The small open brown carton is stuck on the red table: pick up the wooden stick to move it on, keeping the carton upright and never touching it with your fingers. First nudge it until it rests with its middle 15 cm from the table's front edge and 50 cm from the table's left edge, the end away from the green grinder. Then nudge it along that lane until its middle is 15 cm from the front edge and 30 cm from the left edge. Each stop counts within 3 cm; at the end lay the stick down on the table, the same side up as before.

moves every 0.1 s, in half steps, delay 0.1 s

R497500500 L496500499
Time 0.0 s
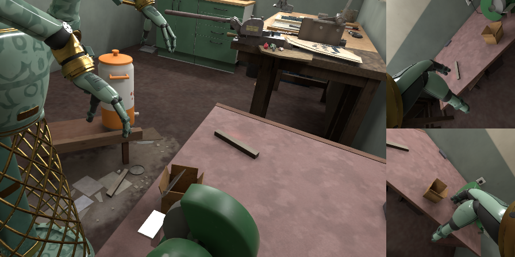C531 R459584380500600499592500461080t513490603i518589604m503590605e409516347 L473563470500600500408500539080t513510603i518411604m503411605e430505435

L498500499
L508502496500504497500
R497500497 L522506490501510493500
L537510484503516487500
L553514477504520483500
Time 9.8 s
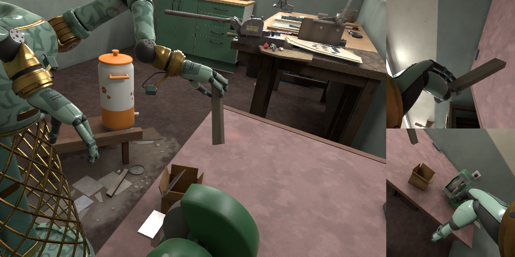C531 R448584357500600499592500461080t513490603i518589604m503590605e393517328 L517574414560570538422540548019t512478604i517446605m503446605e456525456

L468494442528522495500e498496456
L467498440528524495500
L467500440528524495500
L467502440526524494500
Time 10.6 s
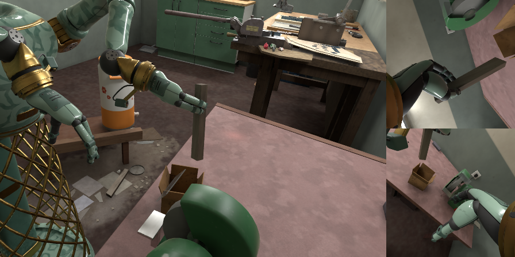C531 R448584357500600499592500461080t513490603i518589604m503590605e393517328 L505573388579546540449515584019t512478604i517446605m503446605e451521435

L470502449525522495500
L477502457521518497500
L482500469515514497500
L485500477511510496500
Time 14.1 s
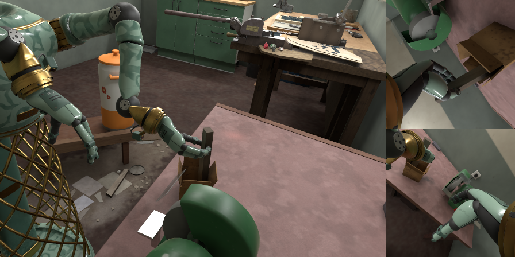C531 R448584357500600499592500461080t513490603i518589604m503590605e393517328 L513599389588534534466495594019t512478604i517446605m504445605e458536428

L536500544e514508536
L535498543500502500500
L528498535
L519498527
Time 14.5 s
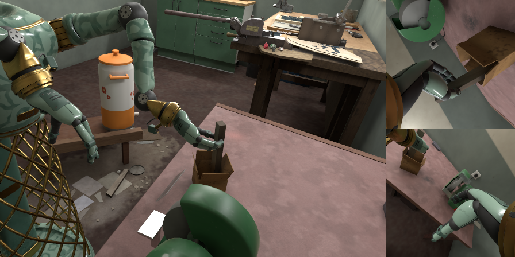C531 R448584357500600499592500461080t513490603i518589604m503590605e393517328 L520599397588534533467495594019t512478604i517446605m504445605e461537437

hold
L497498500
L491500492
L488500490
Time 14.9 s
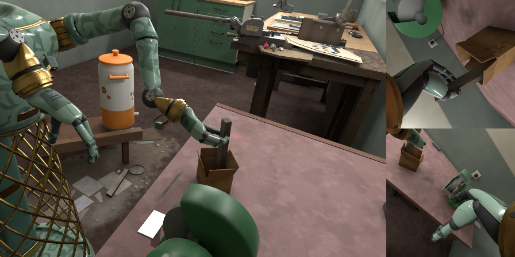C531 R448584357500600499592500461080t513490603i518589604m503590605e393517328 L524599401588534532468495594019t512478604i517446605m504445605e461537439

L488500490
L488498492
L491498495
hold
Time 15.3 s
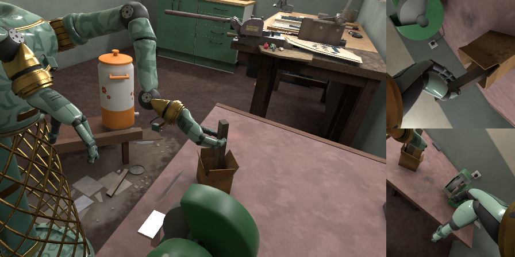C531 R448584357500600499592500461080t513490603i518589604m503590605e393517328 L522599399588534532467495594019t512478604i517446605m504445605e461537437

L499500502
hold
hold
L504498511502498501500
L512498523503496503500
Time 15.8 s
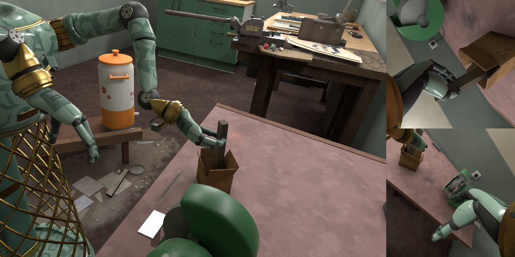C531 R448584357500600499592500461080t513490603i518589604m503590605e393517328 L522599399588534532467495594019t512478604i517446605m504445605e461537437

L517500535503496503500
L518500544503496503500
L518500550
L517498554500500500500
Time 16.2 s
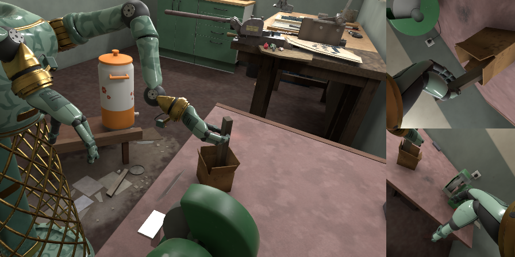C531 R448584357500600499592500461080t513490603i518589604m503590605e393517328 L525599404587535535465492593019t512478604i517446605m504446605e461536441

L516498555e507506545
L514500554500502500500e505510546
L517500554e503510542
L517498554
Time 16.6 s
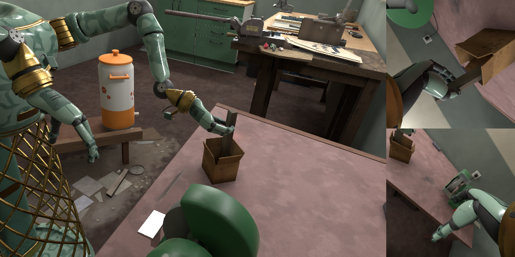C531 R448584357500600499592500461080t513490603i518589604m503590605e393517327 L530599418587536535466492594019t512478604i517446605m504446605e462536451

L517498554
L517498551
L517498551
L516498553500502500500
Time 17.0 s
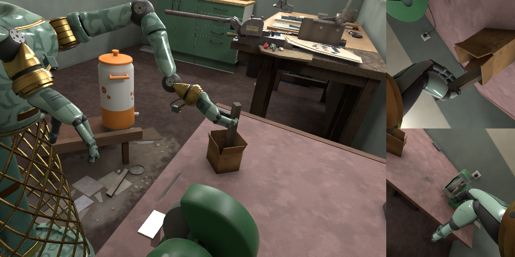C531 R448584357500600499592500461080t513490603i518589604m503590605e393517328 L534599429587536535466492594019t512478604i517446605m504446605e462537460

L516498553
L516498553
L516498553
L515498550501502498500
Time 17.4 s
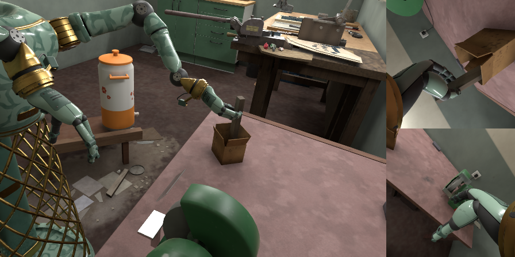C531 R448584357500600499592500461080t513490603i518589604m503590605e393517327 L538599439587536534467492594019t512478604i517446605m504446605e460540468

L512498542e493524530
L507498532e495520522
Le499512507
L494498495
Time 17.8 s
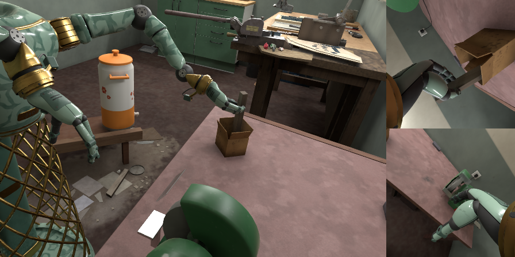C531 R448584357500600499592500461080t513490603i518589604m503590605e393517327 L542599451588535533468492594019t512478604i517446605m504446605e458544475

L490498484
L490496481
hold
hold
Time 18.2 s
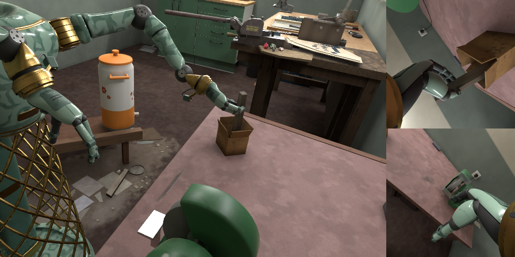C531 R448584357500600499592500461080t513490603i518589604m503590605e392517327 L541599449588535533468492594019t512478604i517446605m504446605e458543474

L496498499
hold
L494496498
L492480494
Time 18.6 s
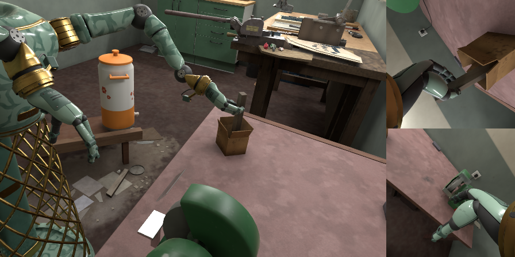C531 R448584357500600499592500461080t513490603i518589604m503590605e393517327 L541599448588535533468492594019t512478604i517446605m504446605e458543474

L489460488
L483440486
L483424486
L488418490
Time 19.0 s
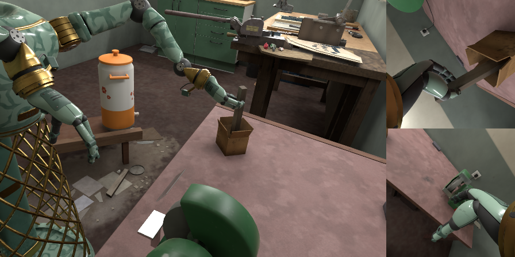C531 R449584357500600499592500461080t513490603i518589604m503590605e392517327 L539591446588535533468492594019t512478604i517446605m504446605e456536474

L494424495500500500500
L492442494497498503500
L489462488495496506500
L485480477491494511500
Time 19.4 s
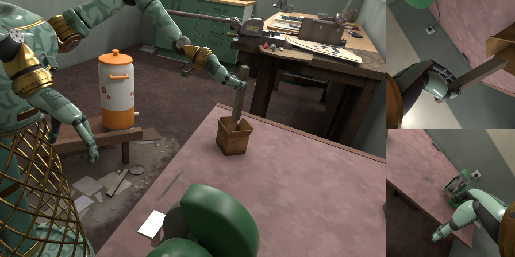C531 R448584357500600499592500461080t513490603i518589604m503590605e393517327 L538576445587537533467492594019t512478604i517446605m504446605e451525472

L480492468486492514500
L474500460482488519500
L468504454478486520500
L468508452476486522500
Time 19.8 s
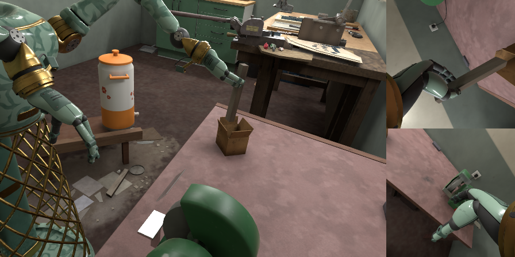C531 R448584357500600499592500461080t513490603i518589604m503590605e393517327 L534574438580549534462498592019t512478604i517446605m504446605e449519465

L469514453476488525500
L469520456475488526500
L471524460474486525500
L474530462475486523500
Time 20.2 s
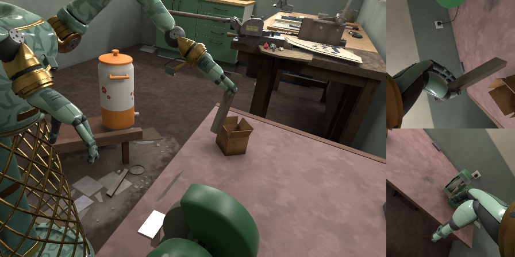C531 R448584357500600499592500461080t513490603i518589604m503590605e393517328 L527578428566569531452507587019t512478604i517446605m504446605e448516456

L476534464476486525500
L477536465476486525500
L477538465475486523500
L477542468475486523500
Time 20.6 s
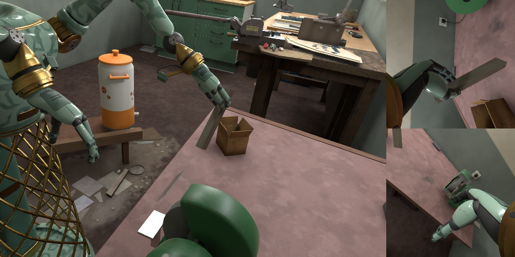C531 R448584357500600499592500461080t513490603i518589604m503590605e393517328 L522585421551583524442512581019t512478604i517446605m504446605e450517450

L479544472475486526500
L481544476475486526500
L481544476475486523500
L483544477475486523500
